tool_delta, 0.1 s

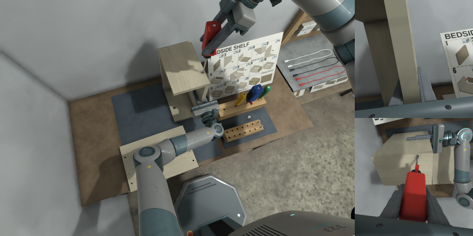R 93 451 420, -45 89 -3, 8 0 -100, 42. L 91 779 467, -31 -2 95, 95 0 31, 18. Base. Camera 1810, 0 94 35, 100 0 0

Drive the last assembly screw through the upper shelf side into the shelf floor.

R504498512501499503490 L499501500500497500482
